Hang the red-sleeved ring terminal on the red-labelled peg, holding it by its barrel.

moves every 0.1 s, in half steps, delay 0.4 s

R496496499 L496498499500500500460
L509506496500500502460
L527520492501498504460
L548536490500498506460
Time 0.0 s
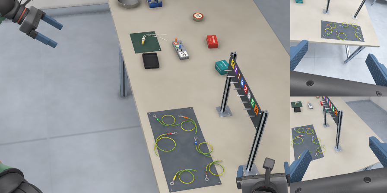C545 R586767453520540589595471491110e521846353 L427762588584555493498490400110e306825632

L566550486500498508460
L579560483499498510470
L581562484501496513500
L583564482501496513500
L581562482501496513500
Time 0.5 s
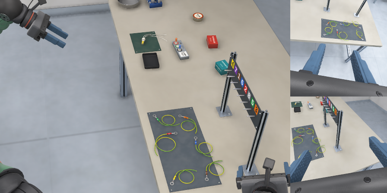C545 R586767453520540589595471491110e521846353 L435768587582558494500490400039e312825632

L581564482501498513500
L583564482501496511500
L583566482501496511500
L583566484501496513500
L583566484501496513500
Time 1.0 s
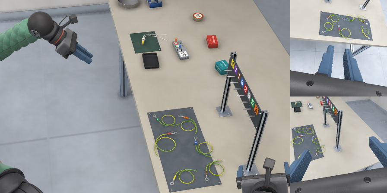C545 R586767453520540589595471491110e521846353 L457785582575567496503491400019e331829632

L580564485501496511500
L578568485501496511500
L576568484501496513500
L576570484501496513500
L576570486501496513500
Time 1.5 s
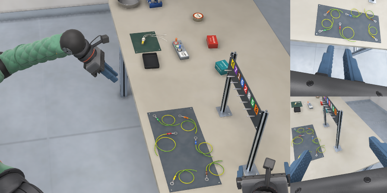C545 R586767453520540589595471491110e521846353 L482805577566575499508492401019e355835628

L575574488501496513500
L573574490501496513500
L571578489500496515500e569520464
L568578493502494515500e568518462
L564578492502494515500
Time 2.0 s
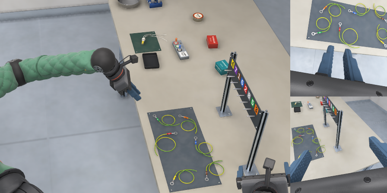C545 R586767453520540589595471491110e521846353 L501822574557582502511494401019e369838623

L555576495503496513500
L544570497501496513500
L535562501501496513500
L524548502501496511500
L516538502502496507500
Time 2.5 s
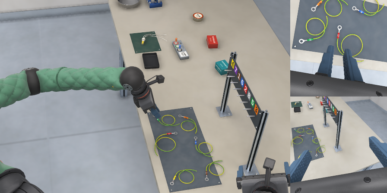C545 R586767453520540589595471491110e521845353 L521845571544590505516498401019e387842613

L508524502501498504500
hold
hold
L496496499
hold
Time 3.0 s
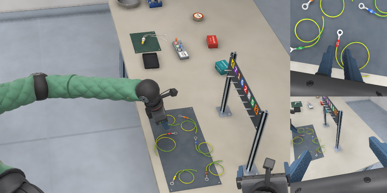C545 R586767453520540589595471491110e521845353 L527858572536593507520500402019e393843609

hold
L496494499
L494494499
hold
hold
hold
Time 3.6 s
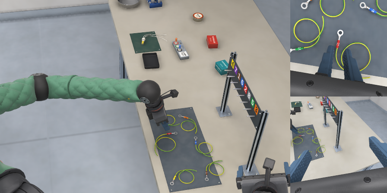C545 R586767453520540589595471491110e521845353 L527859572536593507519500402019e394844609

L504508501
L510520502
L514532503
L514536503
L512534503
L508524502
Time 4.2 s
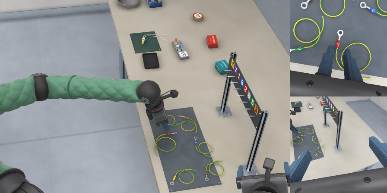C545 R586766453520540589595471491110e521845353 L528861572536593507519500402019e394844608

L506518501
L504512501
L502506500
hold
hold
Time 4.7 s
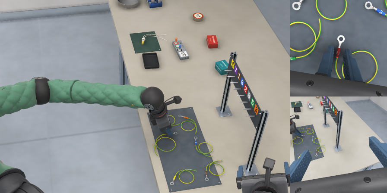C545 R586767453520540589595471491110e521845353 L531869573536593507519500402019e394847607

L498498500500500500481
hold
hold
hold
L498490501
L498474501
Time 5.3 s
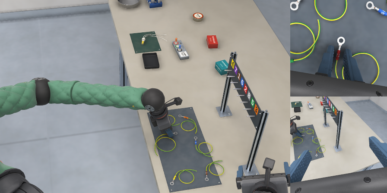C545 R586767453520540589595471491110e521845353 L532870573536593507519500402007e395847606

L498452500e517486498
L496434499e521478499
L496420499e524468502
L498410500e528458503
L498406500e528456503
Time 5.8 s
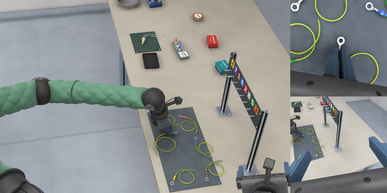C545 R586767453520540589595471491110e521845353 L532867573536593507519500402004e396845607

L498416500e527460501
L498426500
L498436500
L496452499
L496476499
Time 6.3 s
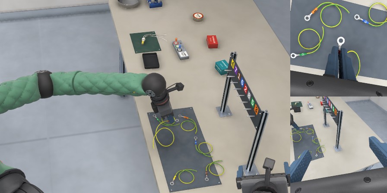C545 R586766453520540589595471491110e522845353 L532846573536593507519500402004e400836609

hold
hold
hold
hold
hold
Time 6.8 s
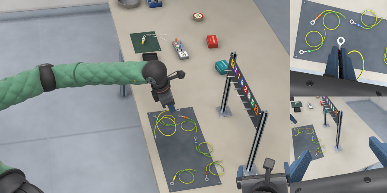C545 R586767453520540589595471491110e522846353 L532835573536593507519500402004e402831610

hold
L500490500500502492500
L504482499498504483500
L509472496499506473500
L515466491498506467500
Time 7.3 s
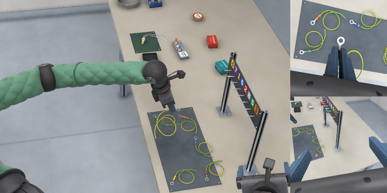C545 R586767453520540589595471491110e522846353 L532835573536593507519500402004e402831610

L524462488499508463500
L531460485497508462500
L538458481497508462500
L542458480500508461500
L547456479500508459500
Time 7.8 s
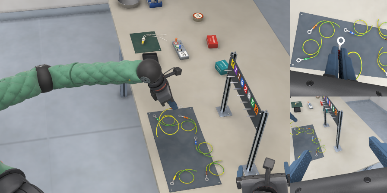C545 R586766453520540589595471491110e521846353 L535830572554584504515496401004e397835611

L549456479500508459500
L551460480500508461500
L553460480500506461500
L557462479500506461500
L558464482500506459500
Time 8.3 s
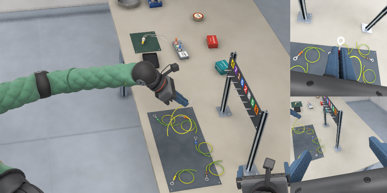C545 R586767453520540589595471491110e522846353 L545820567577564499506492401004e397841608

L560466484500506459500
L561472487500506461500
L558474490499506463500
L551480494499504465500
L544486497500502467500
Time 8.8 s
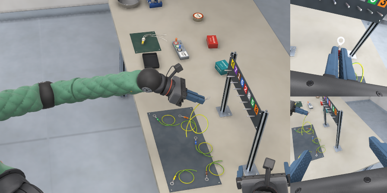C545 R586767453520540589595471491110e522845353 L562810562595531493496491400004e402851599

L537492501501502473500
L532496502500502484500
L528496505500500492500
L516496502
hold
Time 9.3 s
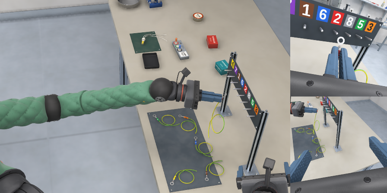C545 R586767453520540589595471491110e522845353 L575806560599504489490493401004e408857590

hold
hold
hold
hold
hold
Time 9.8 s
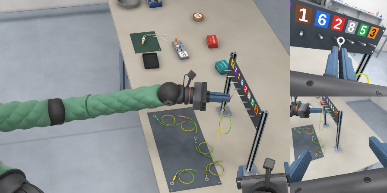C545 R586767453520540589595471491110e522845353 L581806561599496489489494401004e411857587

hold
L502498499
L507502498
L511502499
L511502499
